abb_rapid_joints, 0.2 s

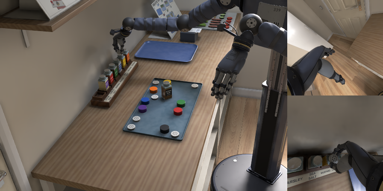R joints -1 52 37 58 11 -70 54, 286 -837 1026, 0 0 -100, -12 -99 0, 30, tips 17 27 124, 23 71 125, 5 72 125, -10 43 55, -22 42 51. L joints 76 29 -63 107 48 -98 64, 565 84 1265, 0 0 -100, -100 0 0, 96, tips 15 12 123, 21 -106 124, 4 -106 125, -13 -107 122, -28 -104 102. Torso joints 907. Base. Camera 1422 618 1882, -56 -63 -54, -71 70 -7
T_ROB_R: MoveAbsJ [-1.0,52.5,37.1,57.7,11.3,-70.3,53.6], vmax, fine, tool0;
T_ROB_R: g_MoveTo 30.0;
T_ROB_R: Set_thumb [16.9,26.6,123.5];
T_ROB_R: Set_index [23.4,71.0,125.0];
T_ROB_R: Set_middle [5.4,72.1,124.6];
T_ROB_R: Set_ring [-9.9,43.1,55.5];
T_ROB_R: Set_little [-21.7,41.8,50.6];
T_ROB_L: MoveAbsJ [76.1,29.1,-63.2,106.9,47.9,-98.4,63.9], vmax, fine, tool0;
T_ROB_L: g_MoveTo 96.0;
T_ROB_L: Set_thumb [15.1,12.0,123.1];
T_ROB_L: Set_index [21.1,-105.7,124.2];
T_ROB_L: Set_middle [4.0,-106.2,125.3];
T_ROB_L: Set_ring [-12.5,-106.9,121.5];
T_ROB_L: Set_little [-28.1,-104.4,102.2];
Set_torso [907.3];
Set_base [0.0,0.0,0.0];

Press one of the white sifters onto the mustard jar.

T_ROB_R: MoveAbsJ [-0.9,53.0,37.4,55.0,11.6,-67.9,52.6], vmax, fine, tool0;
T_ROB_R: g_MoveTo 15.1;
T_ROB_R: Set_thumb [19.9,66.2,104.6];
T_ROB_R: Set_index [20.9,49.4,118.0];
T_ROB_R: Set_middle [5.4,52.1,116.5];
T_ROB_R: Set_ring [-10.1,43.4,55.3];
T_ROB_R: Set_little [-21.3,41.7,50.6];
T_ROB_L: MoveAbsJ [76.1,29.1,-63.3,106.9,47.9,-98.4,63.9], vmax, fine, tool0;
